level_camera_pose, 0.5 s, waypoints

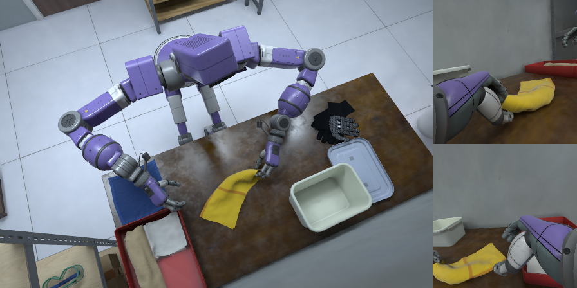R -139 1038 193, 72 69 10, 27 -14 -95, 60, tips 15 9 125, 24 84 125, 6 84 125, -10 40 66. L 176 1162 316, -44 78 -44, -13 42 90, 29, tips 15 -25 124, 24 -69 126, 7 -69 125, -10 -40 66. Base. Camera 1200, 0 94 35, 100 0 0
R465759298572569510527486405060t500500500i500500500m500500500r500500500 L544790329456578456487542590029t500500500i500500500m500500500r500500500 B500500500

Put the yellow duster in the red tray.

L548780332460581458486540591046t500509500i500491500m500491500r500500499
